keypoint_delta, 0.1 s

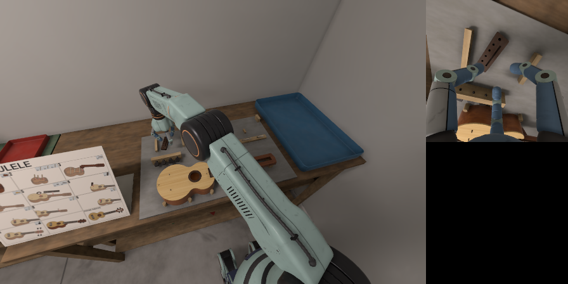R -231 597 519, 0 100 -1, 100 0 7, 50, tips 0 -33 147, 28 17 147, -29 16 147. Base. Camera 667, 0 77 64, 100 0 0

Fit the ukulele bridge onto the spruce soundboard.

R486512508494500509503501496t500500500i500500500m500500500 B500500500
